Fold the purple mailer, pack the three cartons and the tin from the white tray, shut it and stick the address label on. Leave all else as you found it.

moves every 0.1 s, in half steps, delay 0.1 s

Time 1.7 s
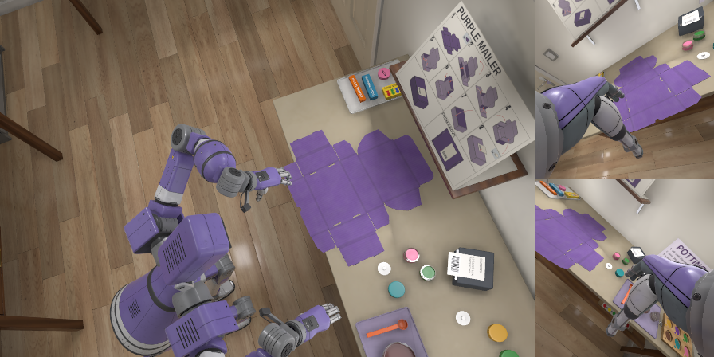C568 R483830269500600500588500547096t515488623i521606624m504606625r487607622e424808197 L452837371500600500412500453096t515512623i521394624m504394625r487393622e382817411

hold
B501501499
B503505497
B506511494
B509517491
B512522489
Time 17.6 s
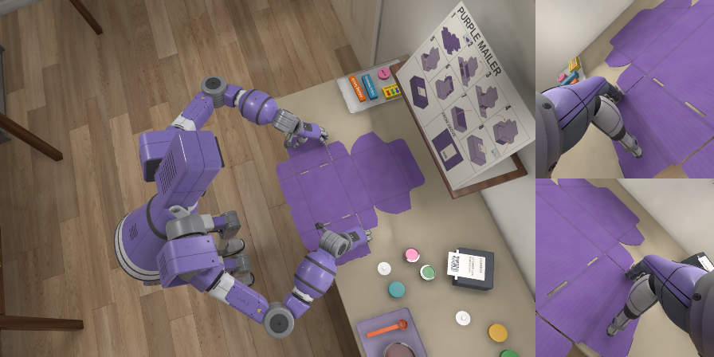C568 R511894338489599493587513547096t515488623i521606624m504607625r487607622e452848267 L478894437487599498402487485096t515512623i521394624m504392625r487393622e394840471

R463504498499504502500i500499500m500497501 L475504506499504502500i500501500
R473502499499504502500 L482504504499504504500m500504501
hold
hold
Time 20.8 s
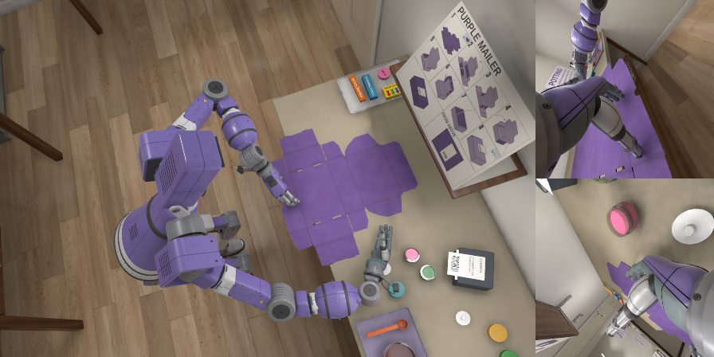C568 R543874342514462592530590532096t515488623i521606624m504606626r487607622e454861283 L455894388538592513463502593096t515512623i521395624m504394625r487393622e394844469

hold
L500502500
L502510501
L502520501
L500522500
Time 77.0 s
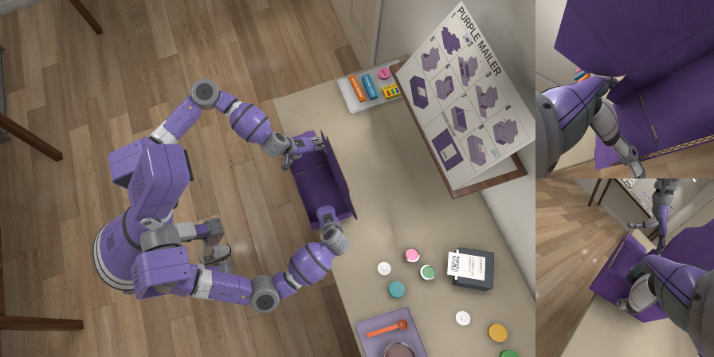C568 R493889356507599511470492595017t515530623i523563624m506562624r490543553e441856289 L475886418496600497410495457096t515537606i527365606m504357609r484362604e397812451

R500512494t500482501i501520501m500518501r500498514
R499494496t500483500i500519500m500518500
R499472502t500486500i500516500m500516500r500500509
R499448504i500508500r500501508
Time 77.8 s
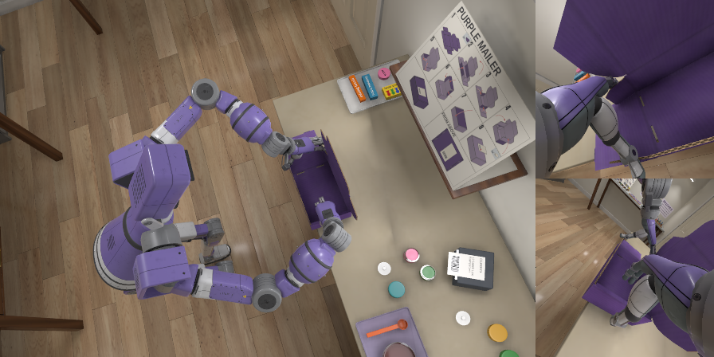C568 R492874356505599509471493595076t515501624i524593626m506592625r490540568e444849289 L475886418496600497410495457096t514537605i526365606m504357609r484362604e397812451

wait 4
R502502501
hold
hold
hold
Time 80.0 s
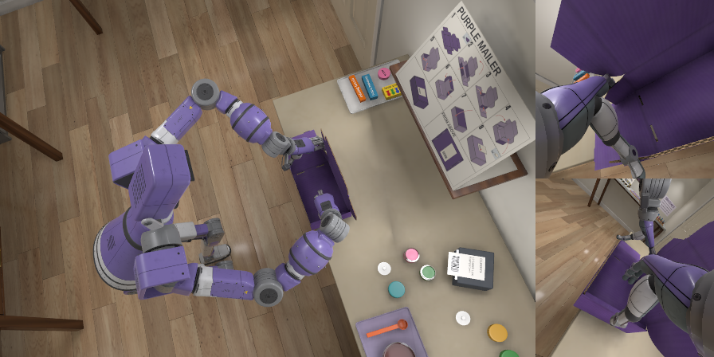C568 R491875366508600505471497596076t515501624i524593626m506592625r490540566e445849297 L475886418495600497410494458096t515537606i520371604m504368608r487368604e397812451

R493564542 Li500502502m500501500
R496588520500500500500 Li500503503
R498610506t500515502 Li501503503
R508506501502500501500t502518504i500504500m500504500 L508506501499500502500t501499501i501502503
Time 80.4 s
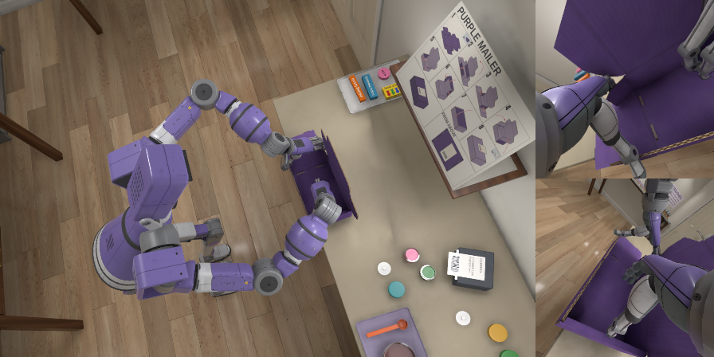C568 R490880374513599497473506596092t513485622i524593626m506592625r490540566e445849303 L475886418496600497410495458096t516536606i520371605m504370608r487369604e397812451

Rt502520503 Li501502503
R503504503511498504500t501511501 L502502501i501502503
Rt500498500
Rt499494500 Lt501498501i501502502
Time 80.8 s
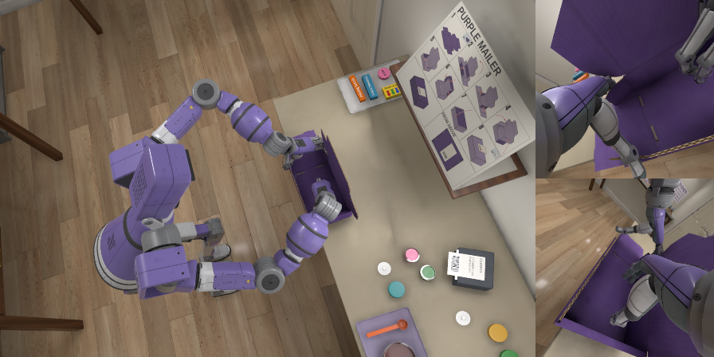C568 R491880374513599498473505596078t516503625i524596626m506596625r490540566e445850303 L475886418495600497410494458096t516537606i521371607m504370608r487369604e397812451

R501500498 Li501501502
Lt500498501
R500520500501500503500 Lt500498502
R498548499505498504500 Li500502501
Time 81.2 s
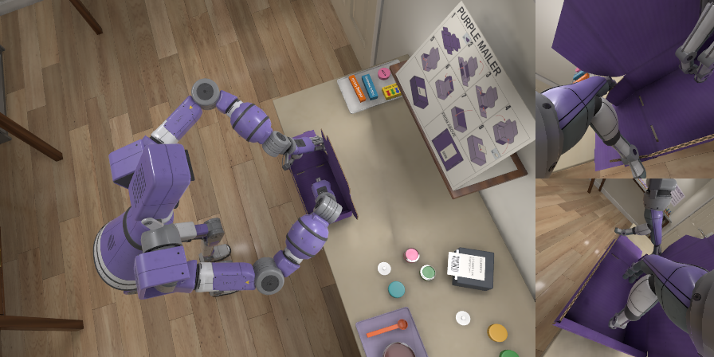C568 R491880374513599500473503596084t515497625i524596626m506596625r490540566e444851302 L475886418495600497410494458096t515537605i521370608m504370608r487369604e397812451

R498560499507498504500
R499554497505500504500
R498540499
R500528500
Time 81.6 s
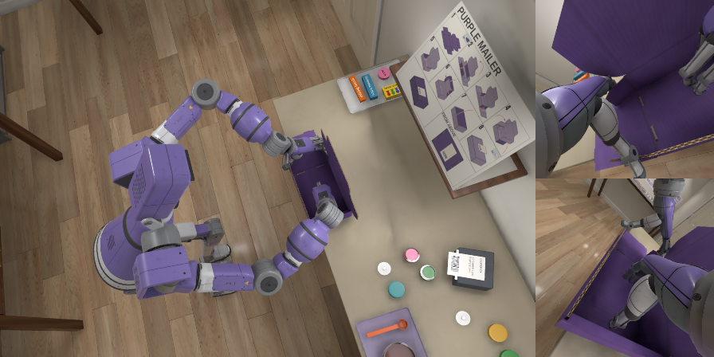C568 R490892374510599504472499596084t515497625i524596626m506596625r490540566e442856302 L475886418495600497410494458096t515536606i521371607m504370608r487369604e397812451

R500522500
R500518500 Li501501501
R500512500
R500514500 Li501501500
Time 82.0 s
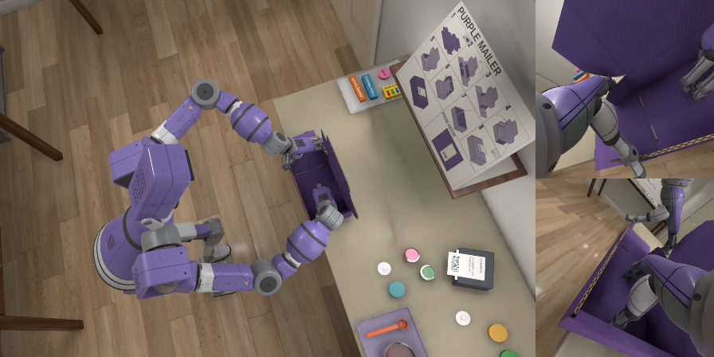C568 R490895374510599504472499596084t515497625i524596626m506596625r490540566e441857302 L475886418495600497410494457096t515536606i521370607m504370608r487369604e397812451

R500514500499500502500
hold
Rt501501500 Li500502501
L490504492503498499500
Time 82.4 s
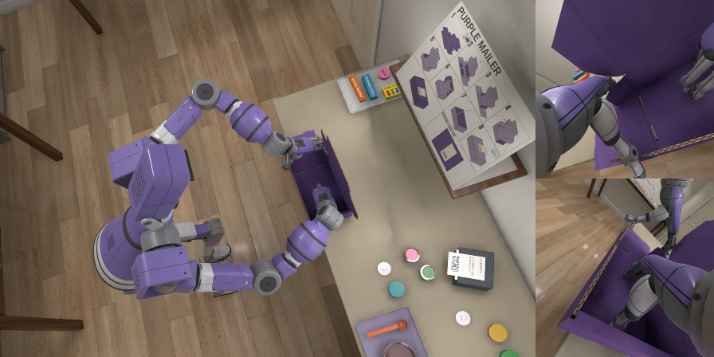C568 R490895374509599505472498596085t514496624i524595626m506596625r490540566e441857302 L475886418495600497410494457096t515536606i521370607m504370608r487369604e397812451

R501516498i500502500 L471508480503494497500
R501518498t501502500 L467508466
Ri500502499 L473506453500496500500
L493504445t501500500e524498478
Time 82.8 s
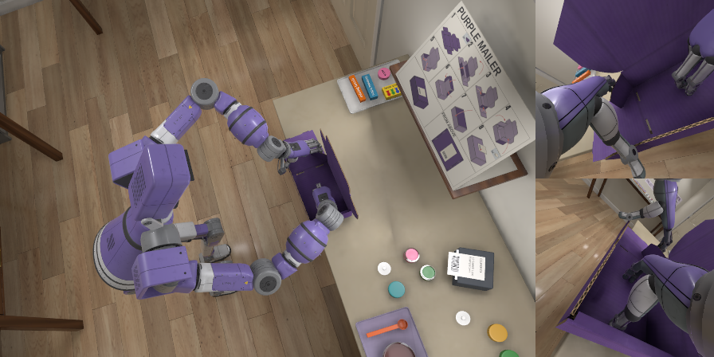C568 R490895374509599505472498596085t514496624i524596626m506596625r490540566e441857303 L470887413496600498411496455096t515535607i521370606m504370608r487369604e397812450

Rt501503500 L509502446t500501499i501502502e534492467
L524502453e535498465
L535500465
Rt502504501 L540502475i502500501
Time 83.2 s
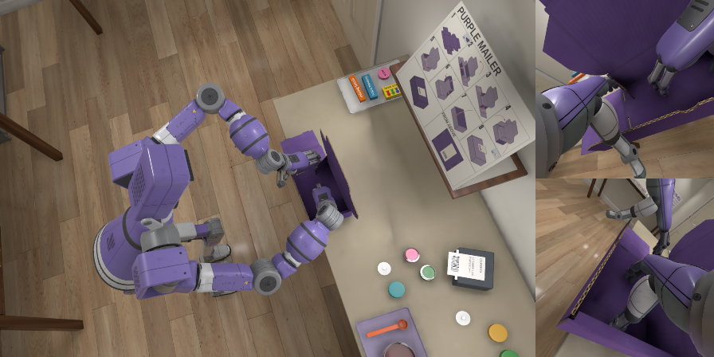C568 R490895374510599504472499596086t515496624i524597625m506597625r490540566e441857303 L472887402496600498412495454096t515536606i520372608m504370608r487369604e404812443

Ri499501500 L542502482i502499500
L533502490
hold
Ri501500501 L506500500i501498498
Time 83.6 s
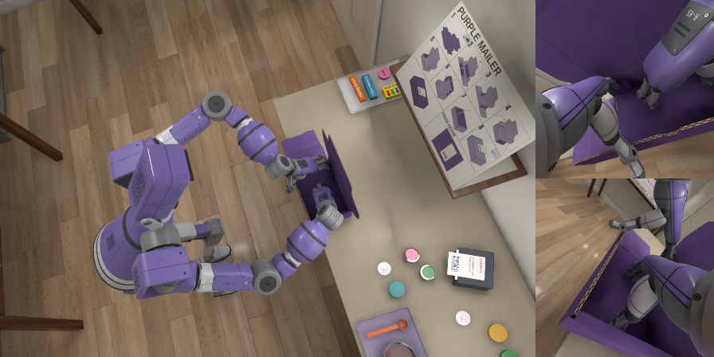C568 R490895374510599504472499596086t515496624i523597625m506597625r490540566e441857303 L478887398495600498411495454096t513536606i522372609m504370608r487369604e408814439

Rt502505501
L494502504t503500500
L477502511
Rt502505502 L466494520i500498499
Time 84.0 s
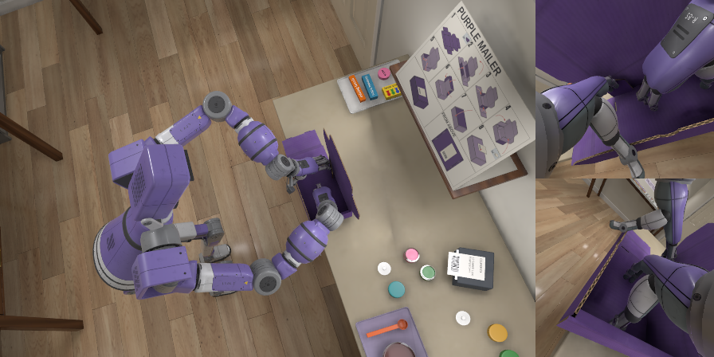C568 R490895374510599504472498596086t515496624i523597626m506596625r490540566e441857303 L477887398496600498411495454096t515537606i522371607m504370608r487369604e406813441

Rt502506502i502500500 L463480522500502500500t500500501
Ri502500500 L466462527500506500500t499500500i499499499e465468535
Rt501504501i501501500m500499500 L473440531502508501500t499500500
Rt500507501i500498500m500497500r500500499 L478434541499510502500i499501500
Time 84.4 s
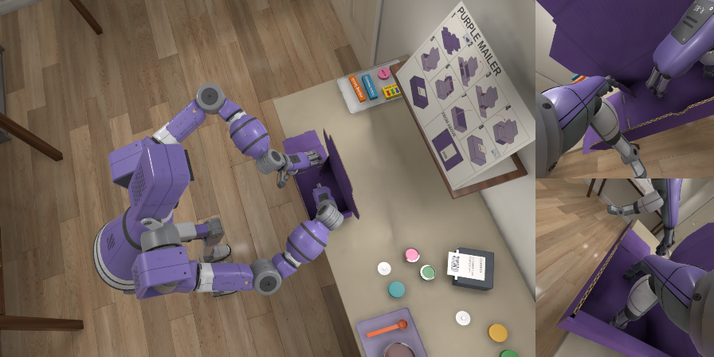C568 R490895374510599504472499596085t515496625i523597626m506596625r490540566e441857303 L470881404496600498410496457096t515536606i522369606m504370608r487369604e399807448

Rt500512501i500495501m500494500r500500497 L479440552499514504500
Rt501516501i500494501m500493500 L484462543499512504500
Rt501515501m500496500r500500497 L493484521
Rt501512501m501500500r500500497
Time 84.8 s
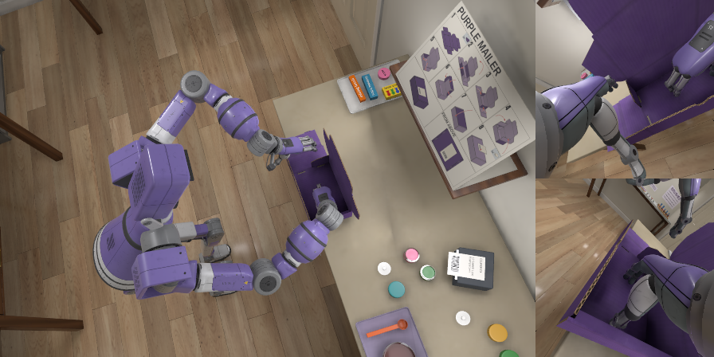C568 R490895374510599504472499596080t514498625i523597626m506590625r490540563e441857303 L465870413495600498407494464096t515536606i521370606m504370608r487369604e390804455

Rt501507500i501496500m500503500
Rt501504500i501497500m500504500r500501497
Rt501502500i501498500
Rt501501500m500503500r500501500
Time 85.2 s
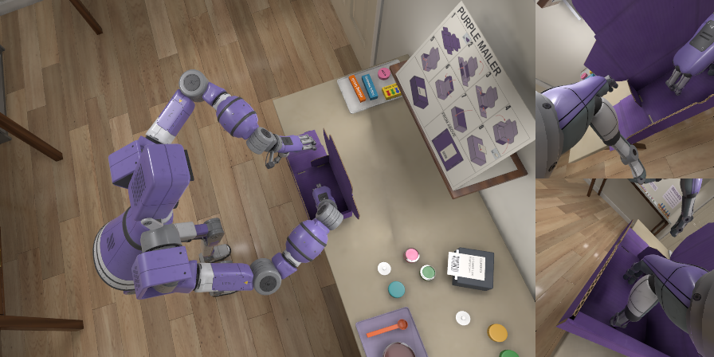C568 R490895375510599504472499596079t514500624i523596625m506593625r490541559e441857303 L465870413494600498407494464096t515536606i521370606m504370608r487369604e390804455

Rt501500500i501499500r500500502 L504504499
Rt501499500
Ri501500500m500501500r500499503
hold
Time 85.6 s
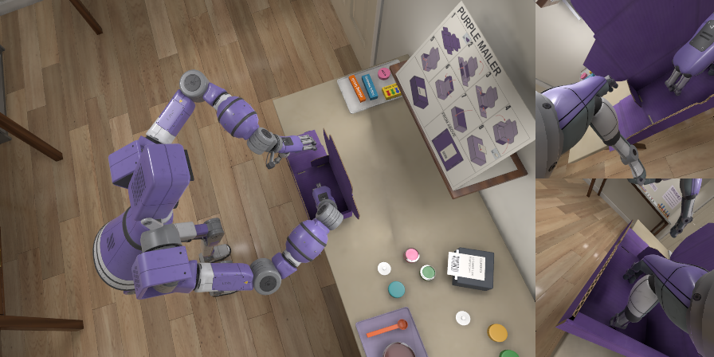C568 R490895375510599504472499596081t514499624i523595625m506595625r490541561e441857303 L466870413494600498407494464096t515536606i521370606m504370608r487369604e390804455

Rr500500502
Rt501499500 Li500500501
Rr500500501 Lt500497503i501503505m500502502r500503502
Lt503491509i502510510m501507507r500522509
Lt499483514i502516513m502513512r500569502
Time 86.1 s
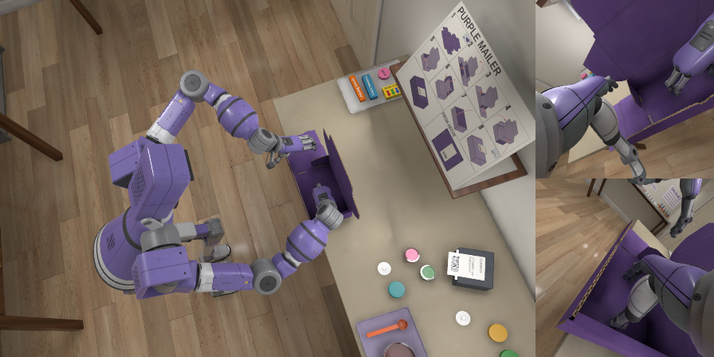C568 R490895375510599504472499596081t514499624i523595625m506595625r490541564e441857303 L466870413494600498407494464096t515535608i522372610m504371609r487372606e390804455

Lt500482512i502516511m502515512r502581473
Lt500486508i501515508m502516510r503558456
Lt500491503
Lm500507503r501504486
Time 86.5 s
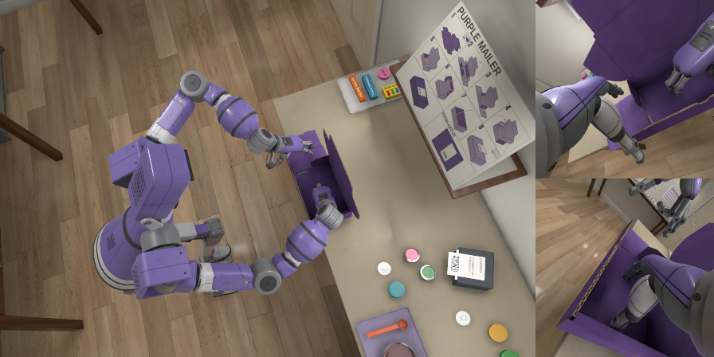C568 R490895375510599504472499596081t514499624i523595625m506595625r490541564e441857303 L466870413494600498407494464096t516515622i524391623m506389624r489458577e390804455

Lr501501494
Lr500501495
Rr500500501 L501502503t500492502i500502501m500503500
L495506509506502489500t500488502i500508501m500508500
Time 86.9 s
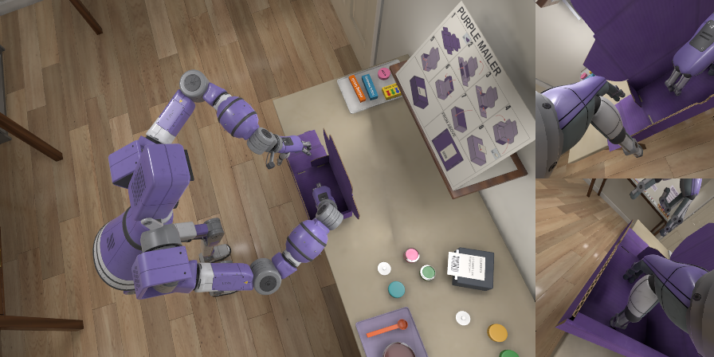C568 R490895375510599504472499596081t514499624i523595625m506595625r490541564e441857303 L466870413494600498407494464096t515512623i524394624m506394625r490460567e390804455

L486512516511504474500i500511501m500512500e470508522
Rm500501500 L480514521511504468500t500494500i500512500m500512500
L479516520511504466500t500495500i500504500m500505500
L482522517513504468500t500496500i500505500m500505500
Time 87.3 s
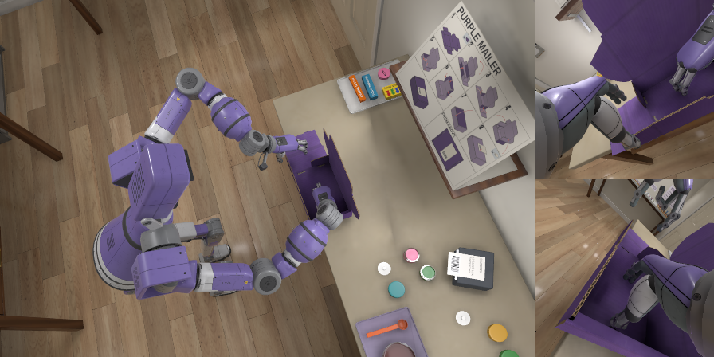C568 R490895375510599504472499596081t514499624i523595625m506596625r490541565e441857303 L463872417514599505407515467077t515499624i524408625m506407625r490460566e382808461

L487524515511504472500t500493500
L492530510509504478500t500499500i500501500m500501500
L501536504506502483500i500501500m500501500e499532502
L513534504505500485500e509528497
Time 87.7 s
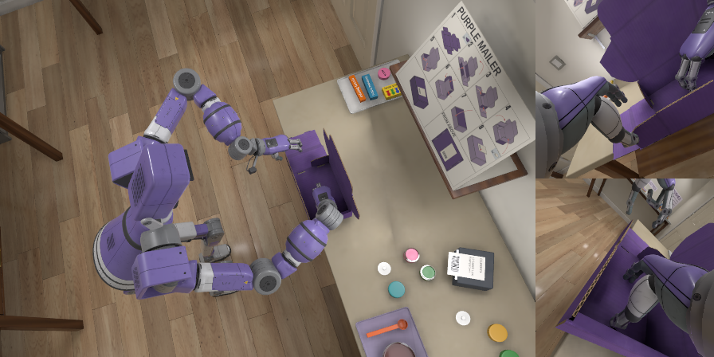C568 R490895375510599504472499596081t514499624i523595625m506596625r490541565e441857303 L461878420533594511411535471070t515495624i524410625m506410625r490460566e379816463

Ri501501500 L523528508504500487500e515524492
L532514511504500487500
L541502511504500487500
L547496503504500487500
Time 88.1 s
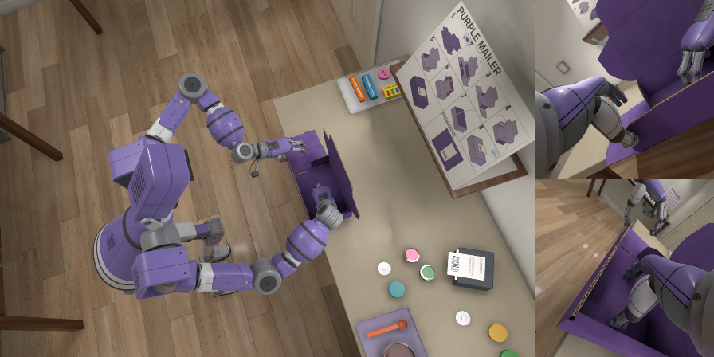C568 R490895375510599504472499596081t514499624i523595625m506596625r490541565e441857303 L467882421543589514415545472071t515496624i523411625m506411625r490460566e382820462

L553496492506500487500
L552496477506500489500t500497500e547508471
L547498465503500491500t500497500e548506469
L538500456501500498500t500496500e547504467
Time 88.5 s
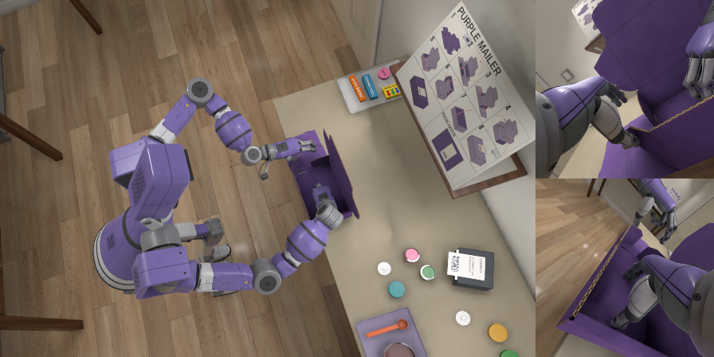C568 R490895375510599504472499596081t514499624i523595625m506596625r490541565e441857303 L477881418550585517419553474072t514497624i523411625m506411625r490460566e391822456

L530502449497500509500e545498466
L521508450490500524500e540486467
L513512454486500537500t502499501e535474470
L506516464484500549500t503500501e530468472
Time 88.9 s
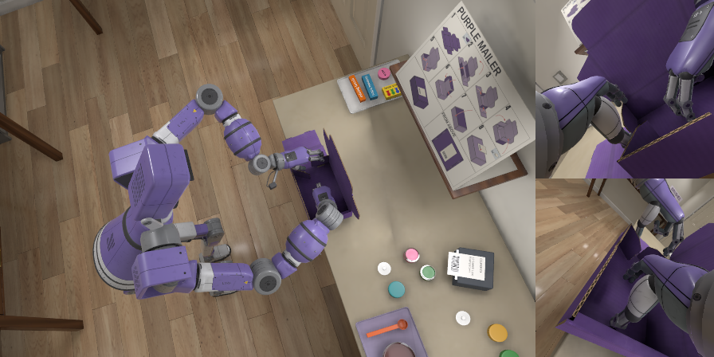C568 R490895375510599504472499596081t514499624i523595625m506596625r490541565e441857303 L482882408540591513414542472068t513494624i523411625m506411625r490460566e399819449

L500522475481498559500e528470471
L496522480478498560500t502501500e530476468
L496522480479500558500t502502500e528486467
L497514484486500537500t501503499e521496475
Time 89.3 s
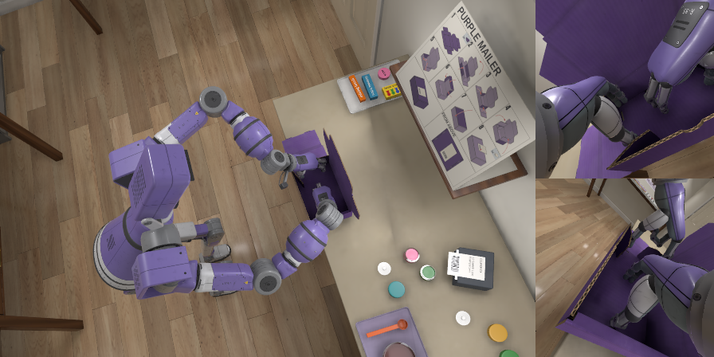C568 R490895375510599504472499596081t514499624i523595625m506596625r490541565e441857303 L480887402498600500405498469067t515493625i523411625m506411625r490460566e405815442

L498506493493500515500
hold
L501500503501500498500t500502500
L503488509508500482500t500502500
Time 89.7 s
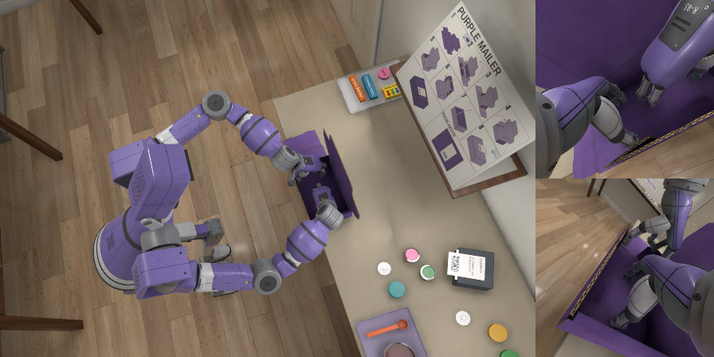C568 R490895375510599504472499596081t514499624i523595625m506596625r490541565e441857303 L479888400487599496406486469069t516495624i523411625m506411625r490460566e406815441

L506474521515500461500
L503468528517500449500t499502500
L501468530517500449500e468506534
L495468534518500453500e466506533
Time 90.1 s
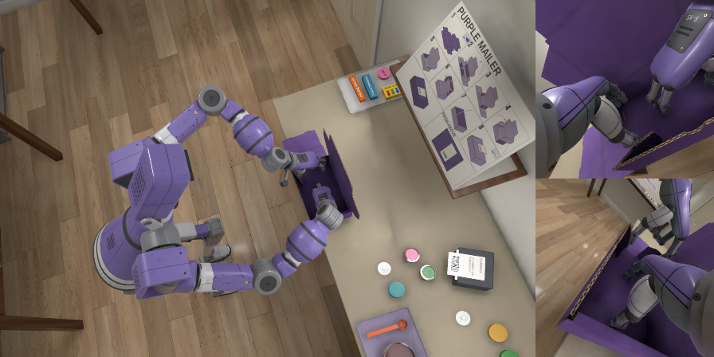C568 R490895375510599504472499596081t514499624i523595625m506596625r490541565e441857303 L481882405516599505406517469071t516497624i523411625m506411625r490460566e400814448

L489468541515500461500e462506534
L479458544505500485500t499500500
L473450544497500508500t500499500
L480464529496500511500
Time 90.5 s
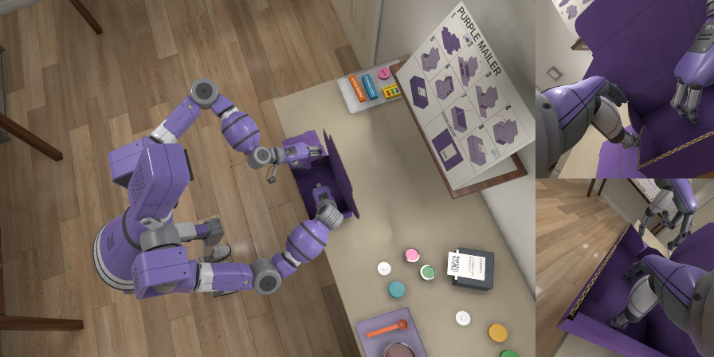C568 R490895375510599504472499596081t514499624i523595625m506596625r490541565e441856303 L478873414536593512412538471071t515497624i523411625m506411625r490460566e391811456

L494488511
Lt500499500
hold
hold
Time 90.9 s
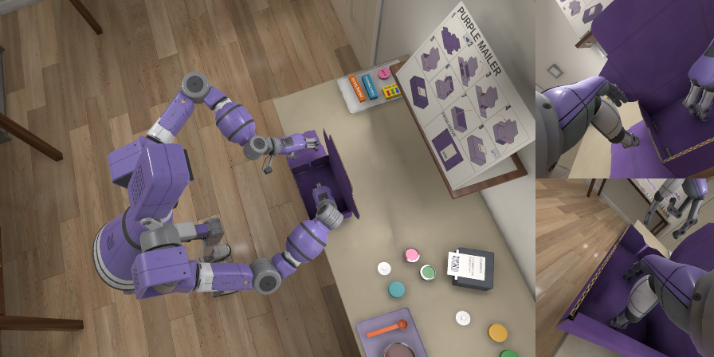C568 R490895375510599504472499596081t514499624i523595625m506596625r490541565e441856303 L477870417532594511411534471070t515496624i523411625m506411625r490460566e389810457

L463512524504496487500
L421522548511492474500e429538544
Rt501498500 L403532557513490466500e415548546
L414540552514492465500e424554534
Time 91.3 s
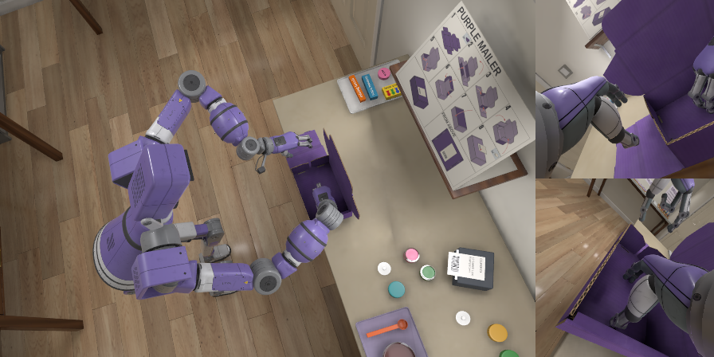C568 R490895375510599504472499596081t514499624i523596625m506596625r490541565e441857303 L466872424544588517417547470070t515496624i524411625m506411625r490460566e377817464

L434566541516494457500e443582519
L455590534519496454500e470604501
L479592527519500456500e496598486
L499580521516502463500e507586479
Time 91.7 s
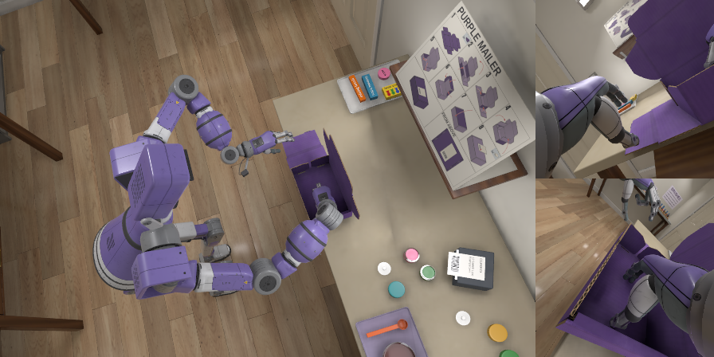C568 R490895375510599504472499596082t514499624i523595625m506596625r490541565e441857303 L454886433568568528437573474070t515496624i524411625m506411625r490460566e370835465

L522544518509500478500
L537504514
L531468508
L517444499
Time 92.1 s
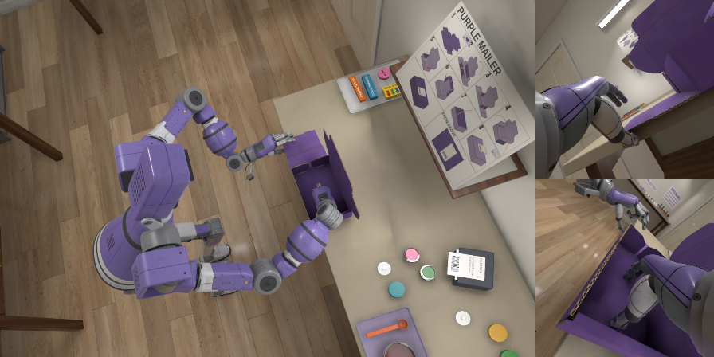C568 R490895375510599504472499596082t514499624i523595625m506596625r490541565e441857303 L460892437577556531449583478070t515496624i524411625m506411625r490460566e372841463

L509434492501500503500e492464512
L511430487499500504500e494462511
L518432477498500506500t500498500e504468506
L523432468497500509500e516466501
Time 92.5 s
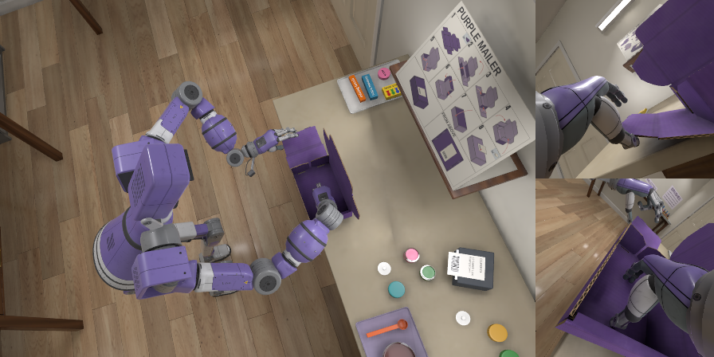C568 R490895375510599504472499596082t514499624i523595625m506596625r490541565e441857303 L462877434576557531447582478072t515498624i524411625m506411625r490460566e371834465

L529440457493500515500t500497500e531464495
L535446446492500518500
L537458439492500518500t501497501
L535470438492500518500t502496501
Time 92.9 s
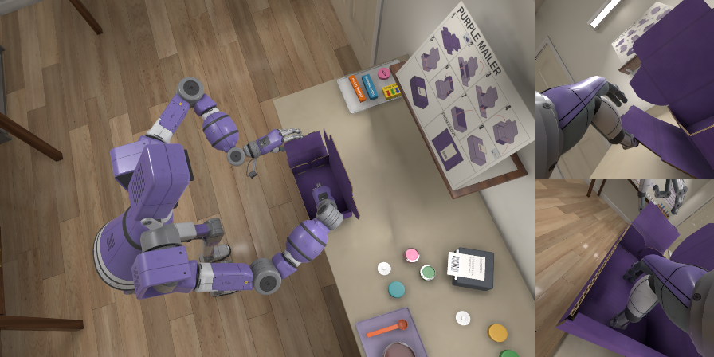C568 R490895375510599504472499596082t514499624i523595625m506596625r490541565e441857303 L467865424569567529438574475071t514497624i524411625m506411625r490460566e380827462

L533484437492500518500e561482469
L529496444492500516500e557482466
L518500464
L508500488t501500500
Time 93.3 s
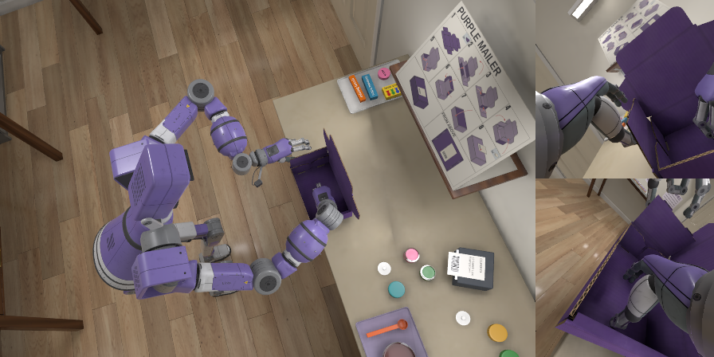C568 R490895375510599504472499596082t514499624i523595625m506596625r490541565e441857303 L473862411560576525429565471068t515494625i524411625m506411625r490460566e391824456

L503502499
Lt502501500
hold
hold
L484512541t501496500i500505500m500506500
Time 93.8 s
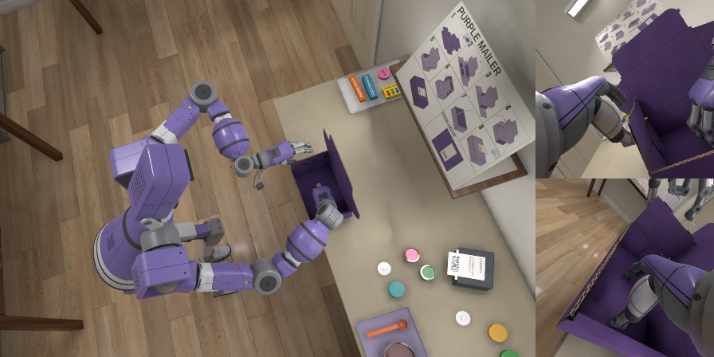C568 R490895375510599504472499596082t514499624i523595625m506596625r490541565e441857303 L473862411560576525429565471068t515494625i524411625m506411625r490460566e391824456

L465522579499502504500t500491500i500511500m500511500
L448526586496512513500t500490500i500512500m500512500e386486557
L441526571492526523500t500490500i500512500m500512500e369474552
L434528558494546532500t500491500i500499500m500511500e350472541
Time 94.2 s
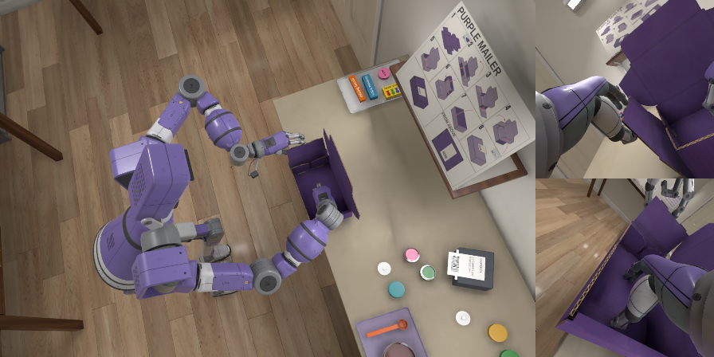C568 R490895375510599504472499596082t514499624i523596625m506596625r490541565e441857303 L465867425556581519423559475048t515485625i524422626m506422625r490460566e369822467

L432526553495558534500t500491500m500505500
L450516536497546522500t500497500m500500499
L476508522497528509500i500501500m500501500
L488508517500520506500t501489497i500509499m500508498r500499499
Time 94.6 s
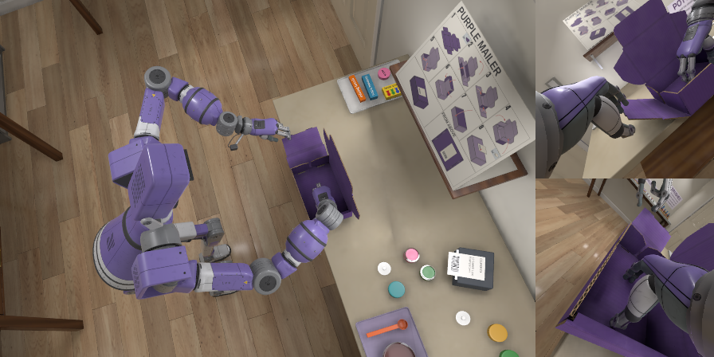C568 R490895375510599504472499596082t514499624i523596625m506596625r490541565e441857303 L452872434543590501410543503038t515477625i524419626m506429625r490460566e346819471

L488506517500518506500t500497500i500502500m500502500r500499500
L487506515500516506500i500504500m500500501
L487508515501518504500i500504500m500498501
Re497506497 L489508515501518504500e490482499
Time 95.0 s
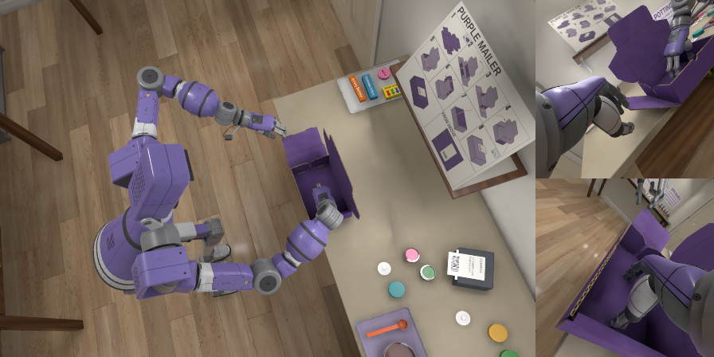C568 R490895375510599504472499596082t514499624i523596625m506596625r490541565e441857303 L449873438539592495409539515030t515474625i524425625m506432625r490459566e341818471

Re497506497 L488508517501518504500i500505500e494478498
L489506515501518504500i500504500e495482496
L491508516501518504500e499488497
L498508514501518503500
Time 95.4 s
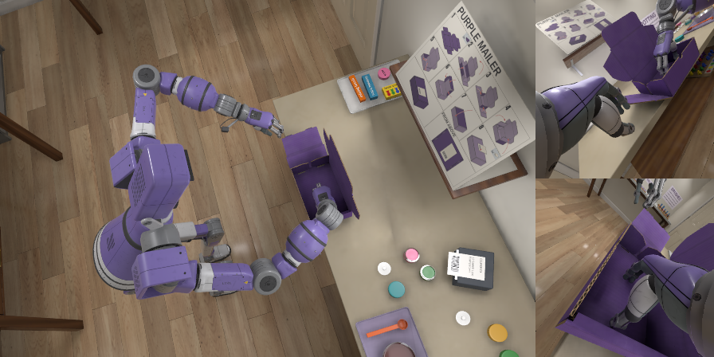C568 R490895375510599504472499596082t514499624i523596625m506596625r490541565e441857303 L446874441535593490411536528028t515474625i524431625m506432625r490459566e340814471

L504508512503518499500
L506510513501518498500
L504510512501518498500
L505508510501520498500
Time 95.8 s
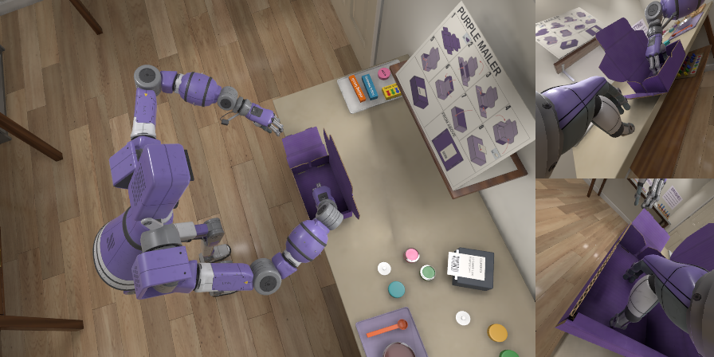C568 R490895375510599504472499596082t514499624i523596625m506596625r490541565e441857303 L446876444534593487416536539027t515474625i523432625m506432625r490459566e342817471

L505508510501520498500
L505508510501520496500
L504508512501518496500
Re496506499 L522514511499524489500e532524500
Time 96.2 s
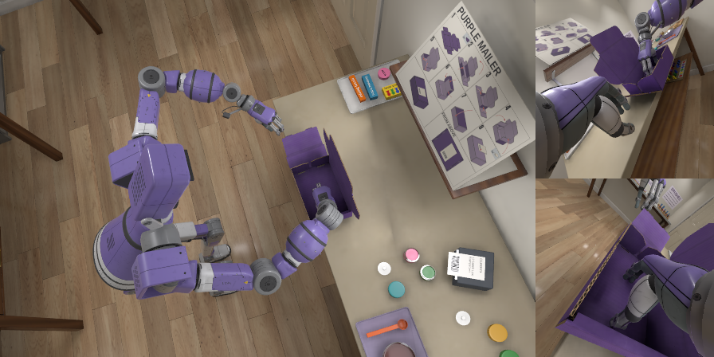C568 R490895375510599504472499596082t514499624i523596625m506596625r490541565e441857303 L447878446534592482423538552027t515474625i523432625m506432625r490459566e345819471

L553518507499532479500e562542497
L571522502497536470500e581564491
L569512489495534471500e577566483
L558502471491530476500e570556479
